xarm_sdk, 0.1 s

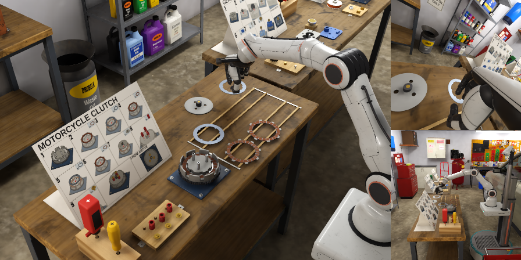R 782 -269 60, -1 1 -100, 74 -68 -2, 15, tips 24 41 155, 25 92 157, 9 62 105, -14 57 93, -30 55 84. Base. Camera -9 1026 1108, 46 -61 -65, -80 -61 0
arm.set_servo_cartesian([782.5, -268.7, 60.5, -179.1, -0.3, 47.5])
arm.set_gripper_position(94)
arm.move_thumb(24.0, 40.8, 154.8)
arm.move_index(24.8, 92.4, 156.7)
arm.move_middle(8.7, 61.9, 105.4)
arm.move_ring(-13.7, 56.7, 93.3)
arm.move_little(-30.4, 55.2, 84.4)
base.move(0.0, 0.0, 0.0)

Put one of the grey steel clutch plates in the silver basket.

arm.set_servo_cartesian([796.3, -305.8, 40.9, -180.0, -0.1, 43.7])
arm.set_gripper_position(92)
arm.move_index(24.8, 92.8, 156.7)
arm.move_middle(8.7, 61.9, 105.3)
arm.move_ring(-13.7, 56.8, 93.5)
arm.move_little(-29.7, 54.7, 83.5)
base.move(0.1, -0.1, 0.0)
